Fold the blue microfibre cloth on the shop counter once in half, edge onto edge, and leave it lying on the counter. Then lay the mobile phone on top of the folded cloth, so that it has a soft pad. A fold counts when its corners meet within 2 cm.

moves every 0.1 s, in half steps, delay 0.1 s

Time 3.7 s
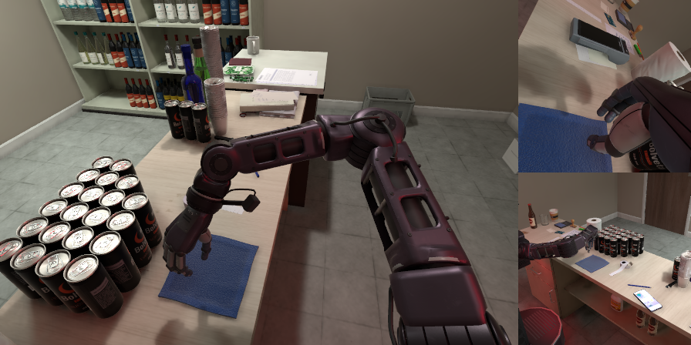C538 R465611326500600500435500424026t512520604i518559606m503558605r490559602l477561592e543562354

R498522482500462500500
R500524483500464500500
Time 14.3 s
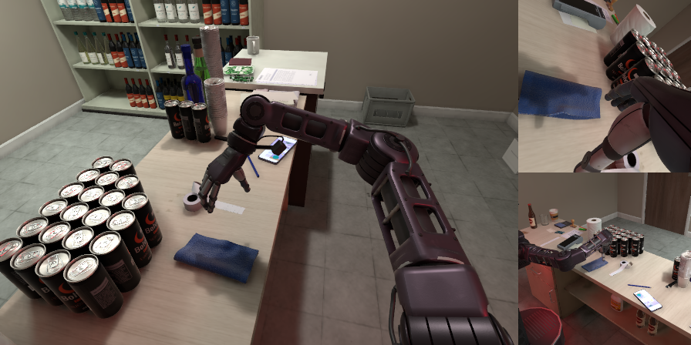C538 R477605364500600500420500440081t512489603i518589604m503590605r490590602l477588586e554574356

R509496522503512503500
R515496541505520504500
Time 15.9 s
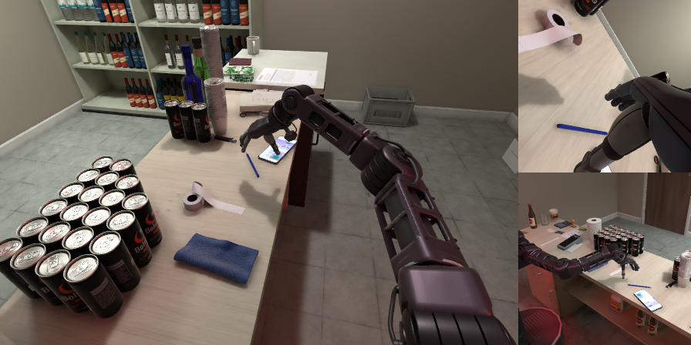C538 R496610421505597524403498525081t512489603i518589604m503590605r490590602l477588586e558581357

R523522574511536498500
R523520567511532498500
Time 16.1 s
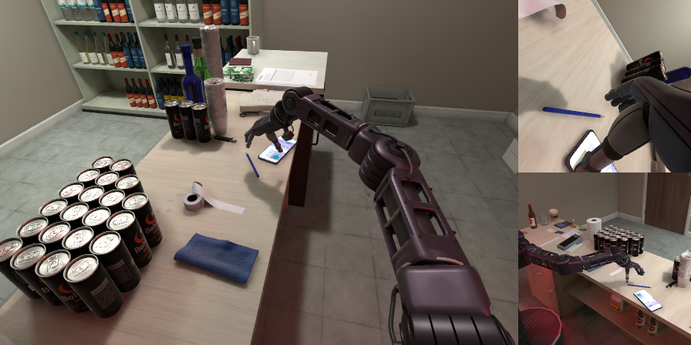C538 R499612429509596526407498537081t512489603i518589604m503590605r490590602l477588586e554577357

R519520560510528497500
R513512543508520496500
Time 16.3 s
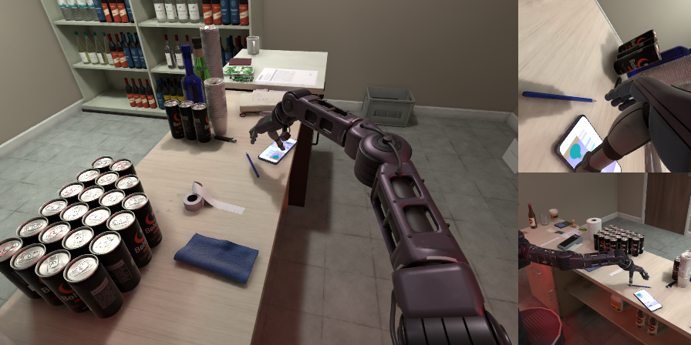C538 R501615436512595528412498547081t512489603i518589604m503590605r490590602l477588586e549574357

R506508525505514498500
R502502511
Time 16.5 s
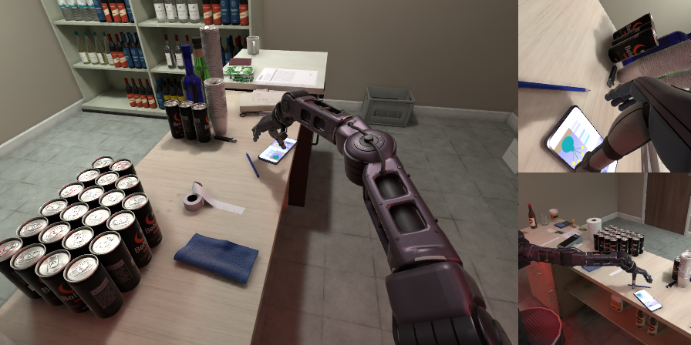C538 R502616439515595528414498550081t512489603i518589604m503590605r490590602l477588586e546574356

R501500503502502501500
hold
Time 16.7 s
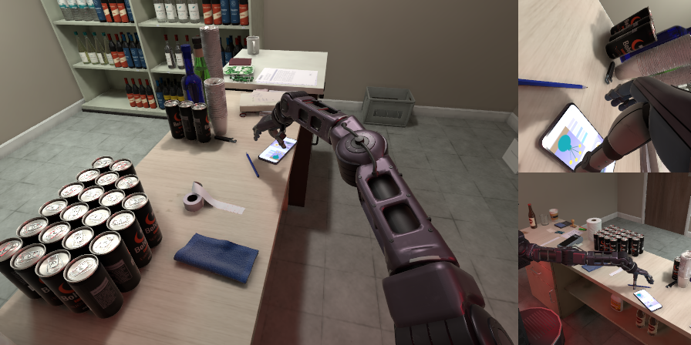C538 R502616441515595529415498552081t512489603i518589604m503590605r490590602l477588586e543574356

hold
hold
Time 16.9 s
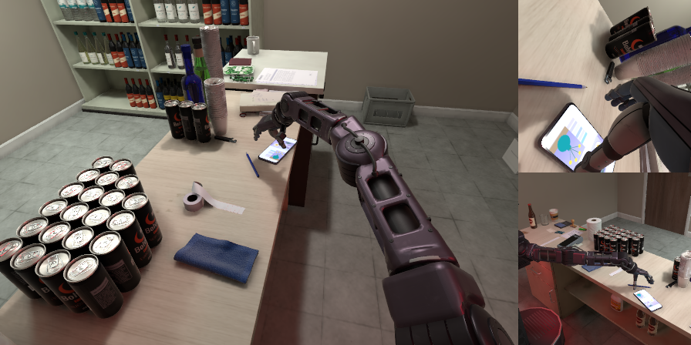C538 R502616441515595529415497552081t512489603i518589604m503590605r490590602l477588586e543574356

hold
R500498494
R501498492
hold
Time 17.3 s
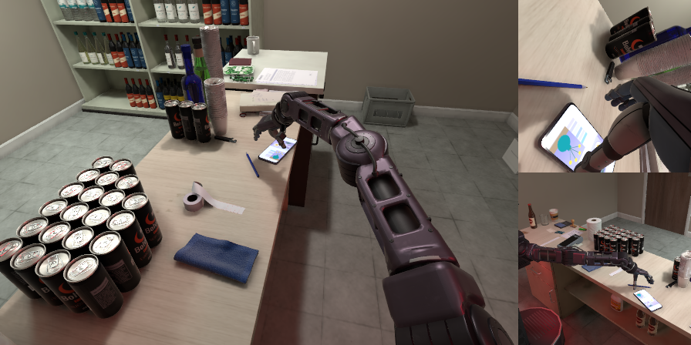C538 R502616440515595529415497552081t512489603i518589604m503590605r490590602l477588586e543574356

hold
hold
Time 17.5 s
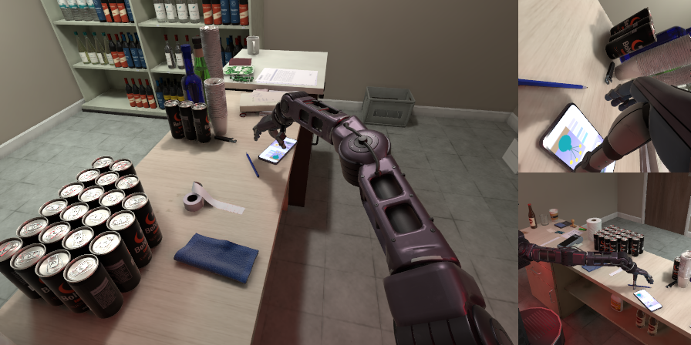C538 R502616440515595529415497552081t512489603i518589604m503590605r490590602l477588586e544574356

R500514494497500501500
R503532492497502503500
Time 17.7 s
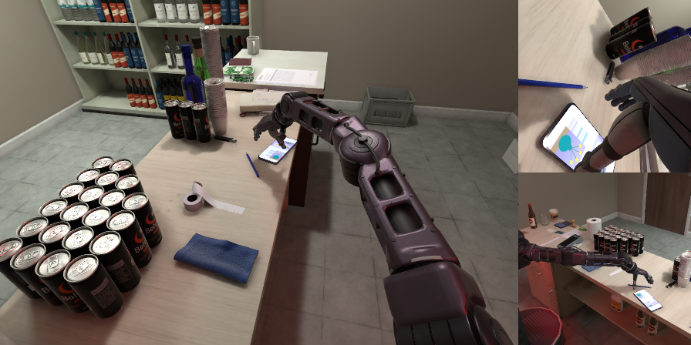C538 R502616440515595529415497552081t512489603i518589604m503590605r490590602l477588586e544574356

R503548492497502503500
R503554492497500501500
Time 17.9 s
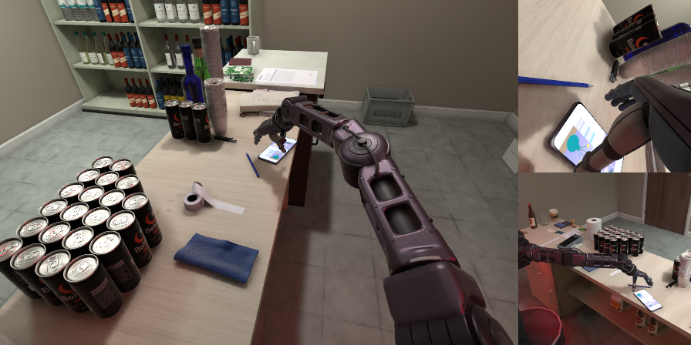C538 R502622439514595527415497553081t512489603i518589604m503590605r490590602l477588586e545576357

R502546494
R501532496
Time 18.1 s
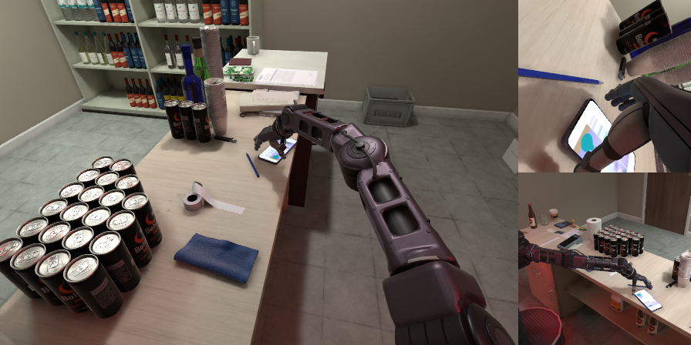C538 R503628439514595526415498553081t512489603i518589604m503590605r490590602l477588586e545578357

R501514496
hold
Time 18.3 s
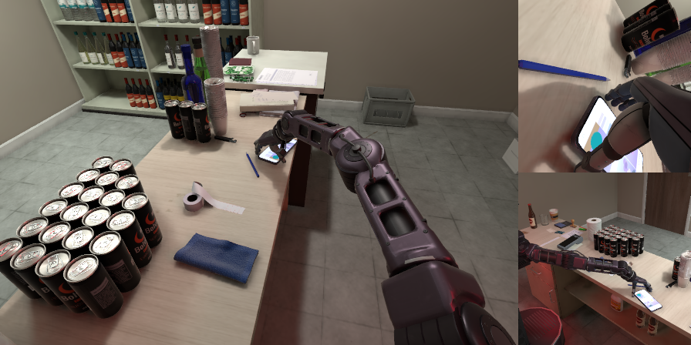C538 R503630439514595526415498553081t512489603i518589604m503590605r490590602l477588586e544579357

hold
hold
Rt500511501i500491501m500489500r500489500l500492504
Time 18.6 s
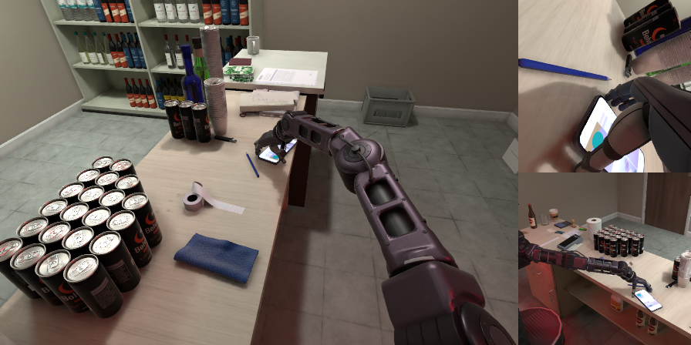C538 R503630439514595526415497553081t512489603i518589604m503590605r490590602l477588586e544579357

hold
Rt500507501i500492501m500495500r500495500
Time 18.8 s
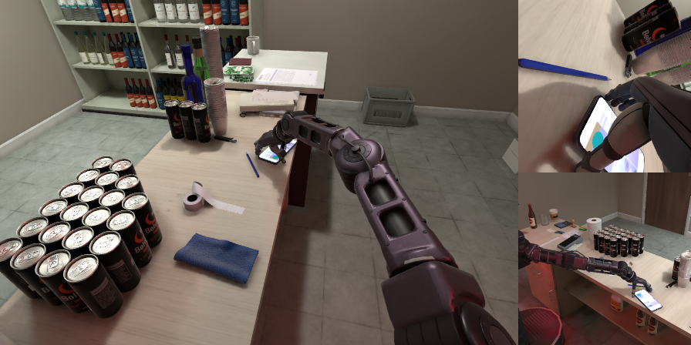C538 R503630439514595526415498553077t512495604i518584605m503584605r490584603l477584588e544579357

Ri500498501r500496500l500496502
Rt501509502i500496501m500499500
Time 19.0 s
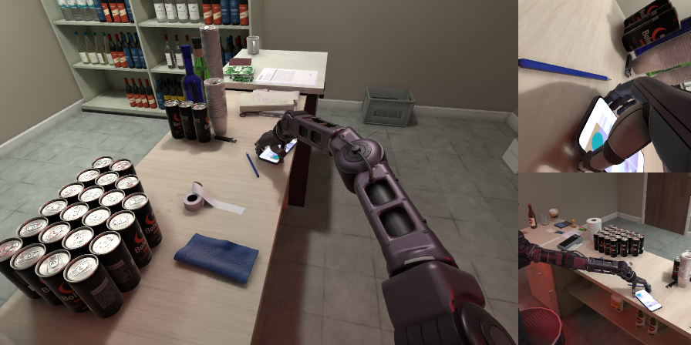C538 R503630439514595526415498553073t512496604i518582605m503582605r490581603l477580590e544579357

Rt501515502i500493501m500497500
Rt501517501i500491501m500496500
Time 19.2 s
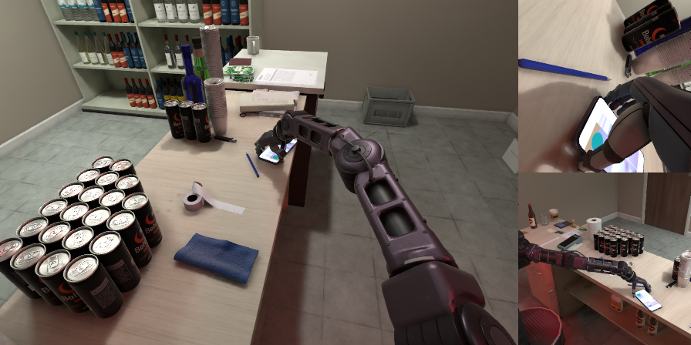C538 R503630439514595526415498553072t512497605i518581605m503582605r490578602l476578591e544579357

R499500496m500495500r500499500
hold
hold
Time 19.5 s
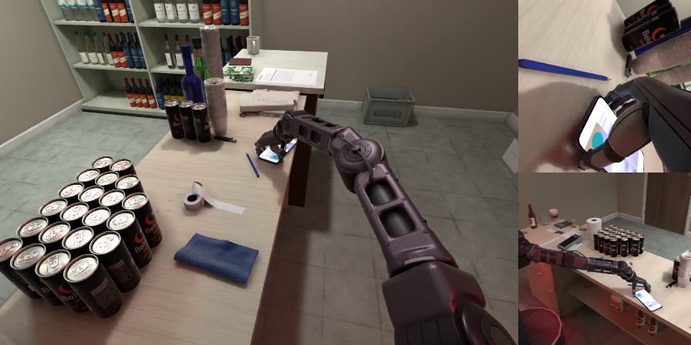C538 R503630439514595526415498553071t512498605i518581605m503582605r490577602l477578591e545579357

R501500490
R502500477
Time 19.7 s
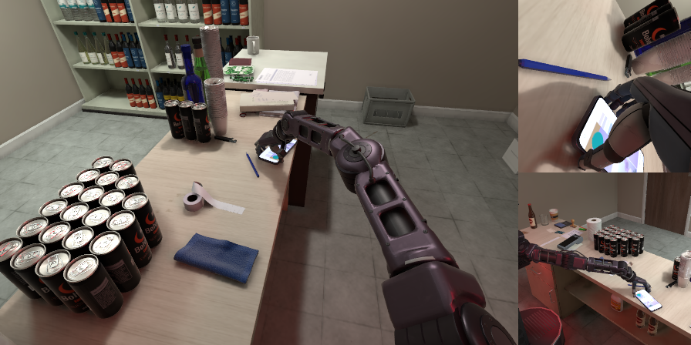C538 R503630439514595526415498553071t512498605i518581605m503582605r490577602l477578591e545579357

R504500465500498500500
R504500457498496499500
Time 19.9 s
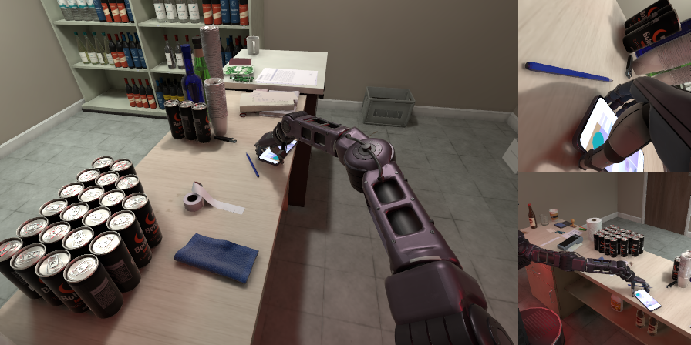C538 R503630437514595527415498552071t511499605i518582605m503582605r490577602l477578591e548579357

R501500456
R501500456500498500500
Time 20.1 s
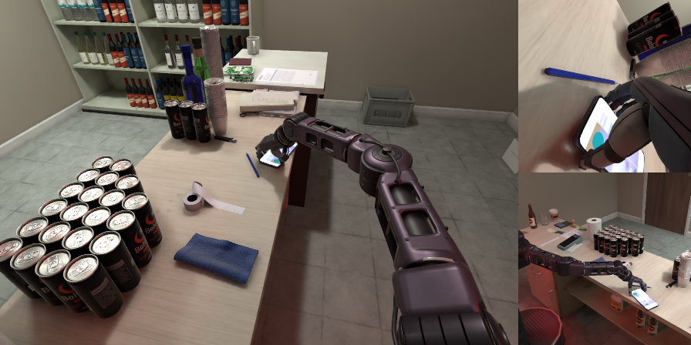C538 R503630433513596526414498551071t511499605i518582605m503582605r490577602l477578591e555582357

R501498460
R505498466500498500500
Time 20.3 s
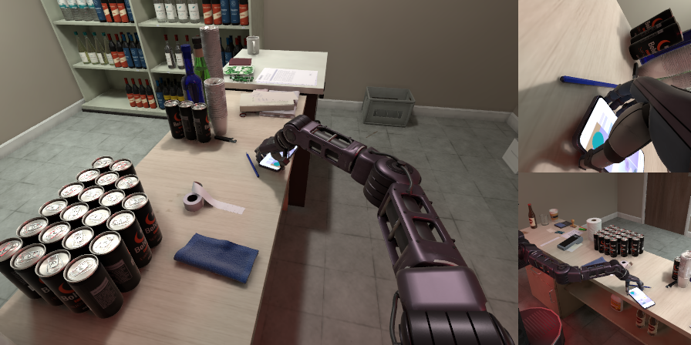C538 R503630429513596527414498551071t511499605i518582605m503582605r490577602l477578591e560590356

R504498476
R503498486
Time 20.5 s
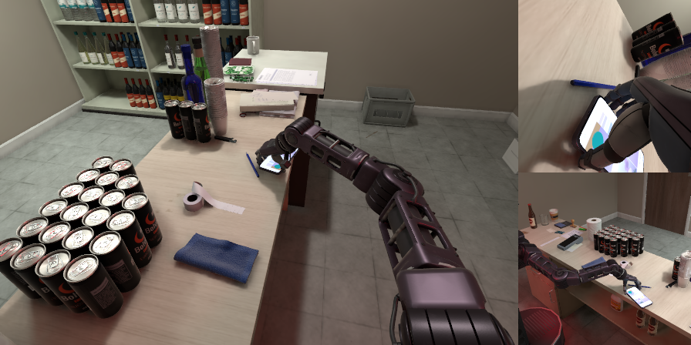C538 R504629425513596527413498550071t512499605i518582605m503582605r490577602l477578591e563595355

hold
R501498498
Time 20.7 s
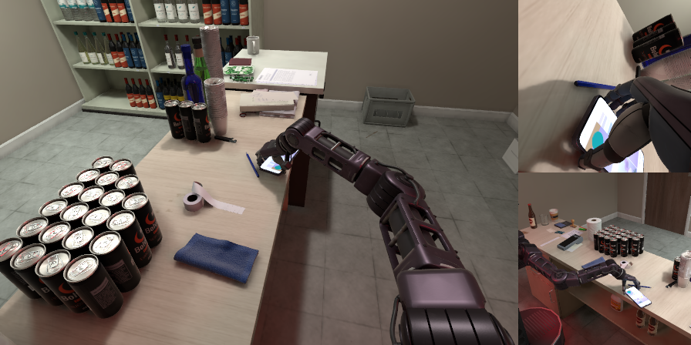C538 R504629425513596527413498550071t512499605i518582605m503582605r490577602l477578591e564597355

hold
Rt501507501i499495501m500497500
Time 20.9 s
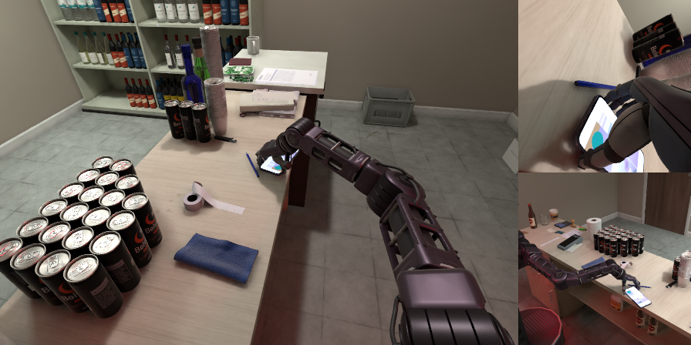C538 R504629425513596526413498550071t512498605i518582605m503582605r490577602l477578591e564597355

Rt499500500i500500501m500500501
Rt499498500i500502500m500502500r500502500l500502499
Rt499496500i500503500m500504500r500505500l500504498
Rt500493499i500506499m500507500r500512500l500507497
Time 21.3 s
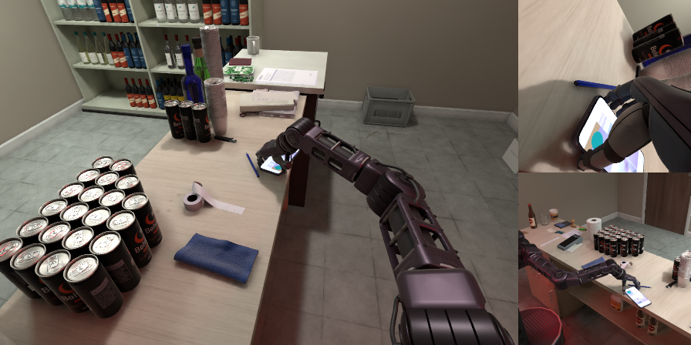C538 R504629425513596526413498550075t512496604i518584605m503584605r490578603l477578591e564597355

Rt501494499
Rm500503500l500506497
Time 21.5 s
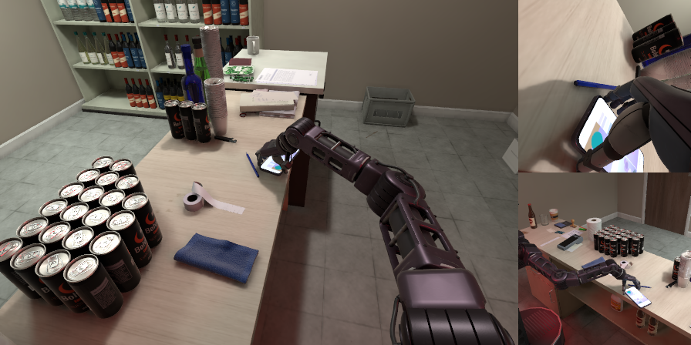C538 R504629425513596526413498550081t512493604i518587605m503587605r490583603l477580590e564597355

Rr500503499l500505497
hold
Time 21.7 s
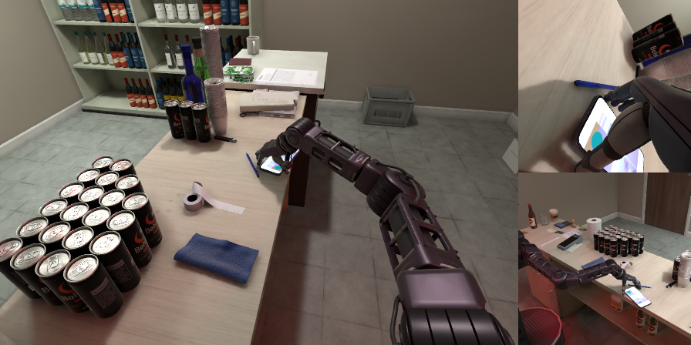C538 R504629425513596526413498550081t513490603i518588605m503590606r490589602l477585587e564597355

Rr500501500
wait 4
R501492498
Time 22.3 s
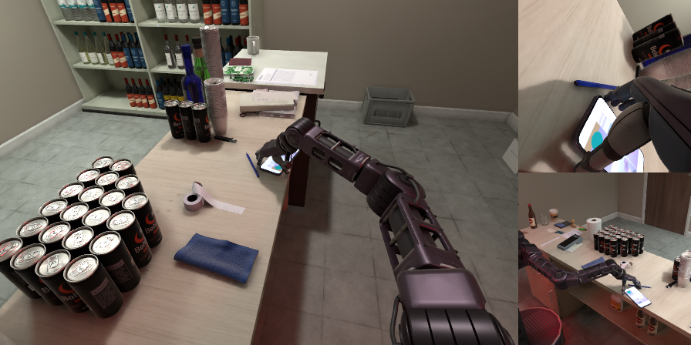C538 R504629425513596526413498550081t513490603i518588605m503590606r490590602l477585587e564597355

R502480501
R506470508499500502500
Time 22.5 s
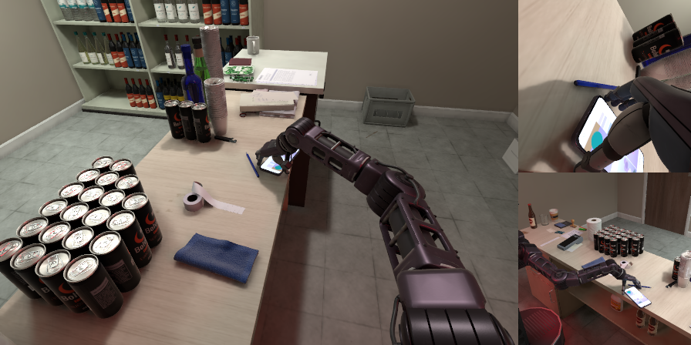C538 R504628425513596526413498550081t513490603i518588605m503590606r490590602l477585587e564596355

R511466517497500503500
R516470527492498504500
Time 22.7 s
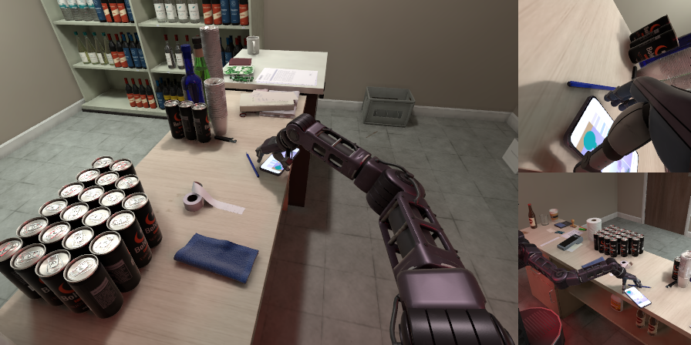C538 R505625426512596526413497550081t513490603i518588605m503590606r490590602l477585587e563594355

R522478535490498505500
R527486537487498506500
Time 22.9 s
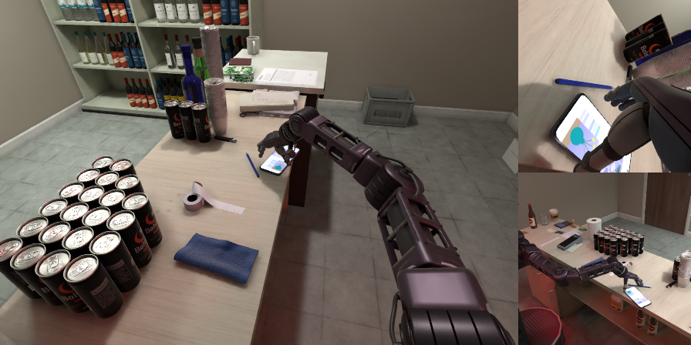C538 R507623430510597522413498549081t513490603i518588605m503590606r490590602l477585587e560588356

R527490531490500505500
R516486522496500505500
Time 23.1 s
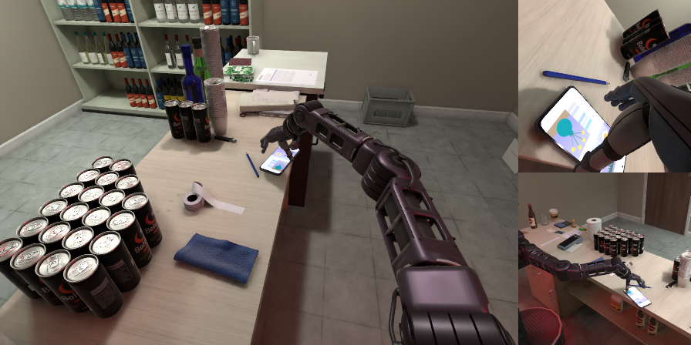C538 R510622434508598518413499549081t513490603i518588605m503590606r490590602l477585587e555579357

R502490511499500504500
hold
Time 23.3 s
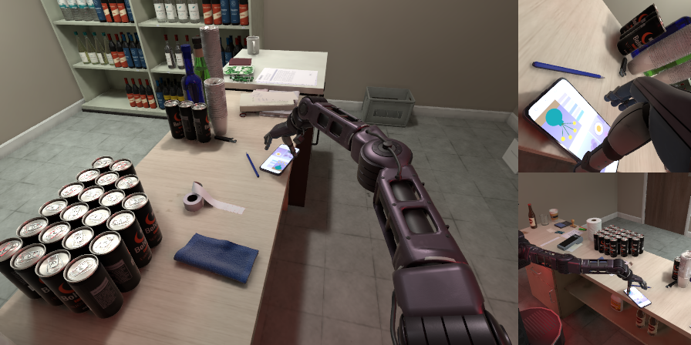C538 R511620436507598517413498549081t513490603i518588605m503590606r490590602l477585587e551577357

hold
hold
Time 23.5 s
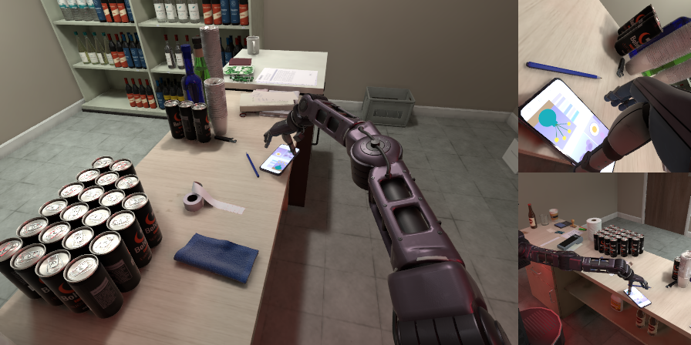C538 R511620437507598517413498549081t513490603i518588605m503590606r490590602l477585587e550577357

R502510494
R501524496500502500500
